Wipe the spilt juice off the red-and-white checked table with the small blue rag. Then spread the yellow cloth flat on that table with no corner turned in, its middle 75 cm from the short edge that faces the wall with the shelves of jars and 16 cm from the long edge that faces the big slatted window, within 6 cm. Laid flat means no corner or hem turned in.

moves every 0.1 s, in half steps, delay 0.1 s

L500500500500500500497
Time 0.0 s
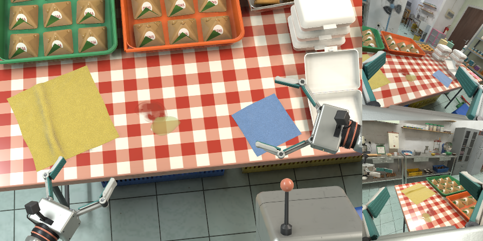C566 R546815397406507532529471591144e671867382 L441854374546507588587477456144e429912264

L513504507500502502500
L535512517498504504491
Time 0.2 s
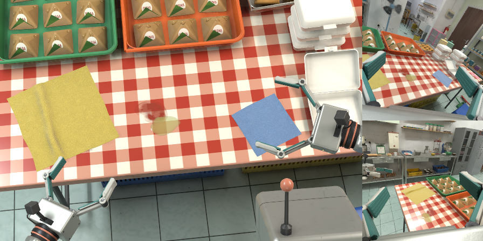C566 R546815397406507532529471591144e671867382 L441854374546507588587477456144e429912264

L563522532495508508500
L590532544493510511494
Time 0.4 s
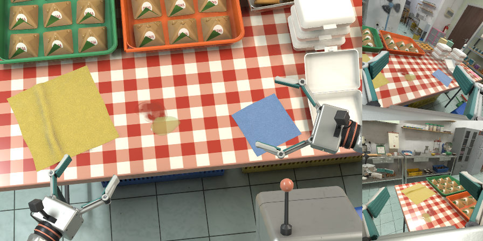C566 R546815397406507532529471591144e671867382 L444855376547508588587478455135e429912264

L608538554493512515500
L617542557491512515494
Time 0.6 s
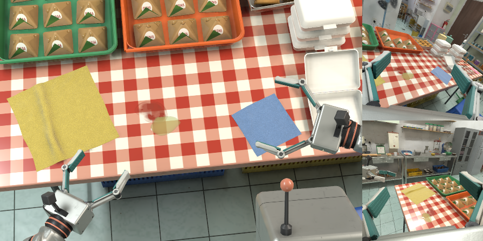C566 R546815397406507533529471591144e671867382 L452858380550512586586480453129e427911266

L617542559491514515500e461474555
L619542557491514515495e458472569
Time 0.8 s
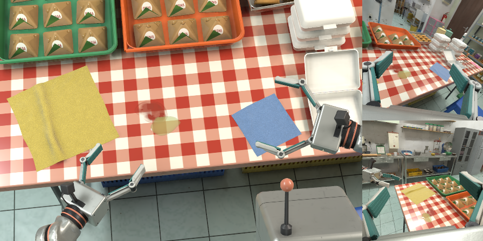C566 R546815397406507533529471591144e671867382 L464862387553517583585483450123e423908271

L617540557493514515500e459468581
L619542557493514515494e462466593
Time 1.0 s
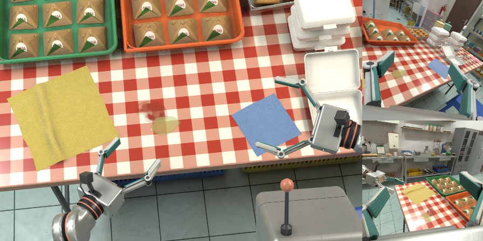C566 R546815397406507533529471591144e671867382 L472865390555521581584485447117e421907274

L617540559493514515500e470468608
L617542559491514515494e485476621
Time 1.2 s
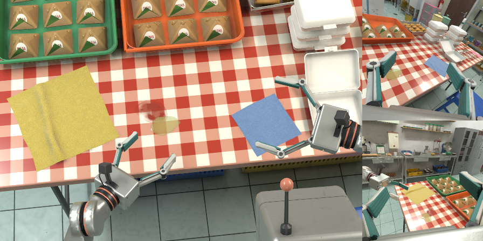C566 R546815397406507533529471591144e671867382 L482868395557525578582488444111e417904281

L617542559491514515500e504486631
L617542559491514515494e524496637
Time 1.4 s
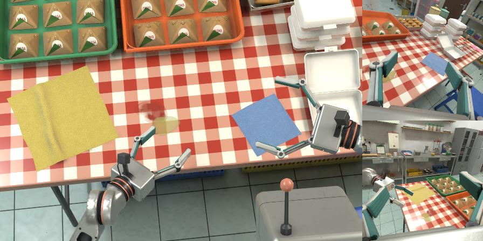C566 R546815397406507533529471591144e671867382 L492872400559530575580490441105e416902291

L619542559491514515500
L617542559490514517495
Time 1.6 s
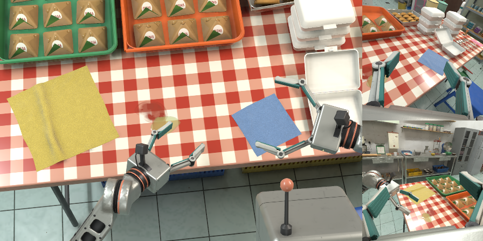C566 R546815397406507533529471591144e671867382 L502875405561534572578492438099e417902303

L619542559490514517500
L619540559492514517494
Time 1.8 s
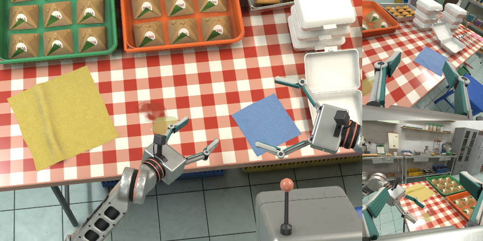C566 R546815397406507533529471591144e671867382 L512879410562539568576494435094e421902315

L619540559493514515500
L617542559491514515494
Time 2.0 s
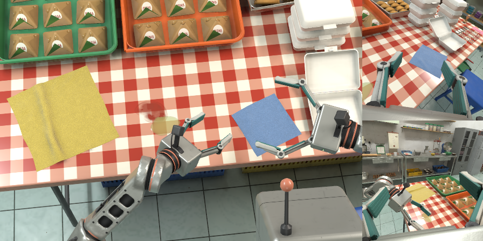C566 R546815397406507533529471591144e671867382 L522883416562544565573496432088e427902326

L617542559491512515500
L617544559491512515493
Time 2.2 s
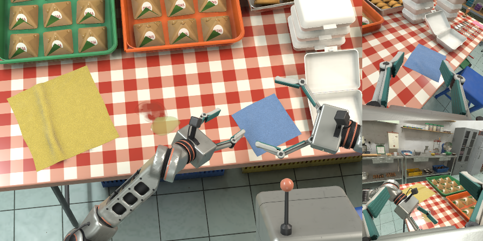C566 R546815397406507533529471591144e671867382 L532886421563548561571497429082e433901335

L611552556493512513500
L602562551495512512494e589500558
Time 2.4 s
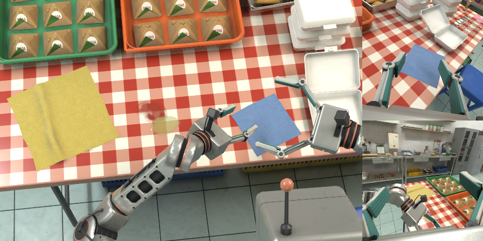C566 R546815397406507533529471591144e671867382 L542890426563553557568498427075e441900344

L584574546495508510500e579514535
L569584538497506508496
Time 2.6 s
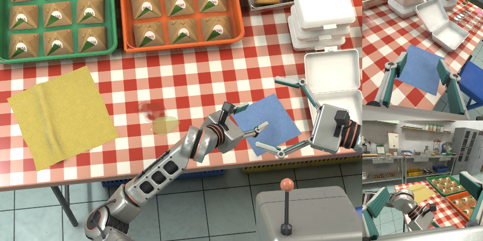C566 R546815397406507533529471591144e671867382 L551896430563556554565499424068e448899349

L549586531
L534580521
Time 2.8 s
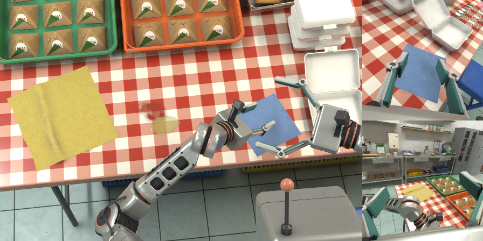C566 R546815397406507533529471591144e671867382 L557904434563558552564500423064e457902352

L519558514
L510532505
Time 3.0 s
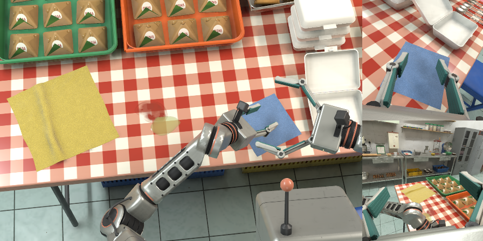C566 R546815397406507533529471591144e671867382 L559909435563558552564500423064e458903351

L502512502
hold
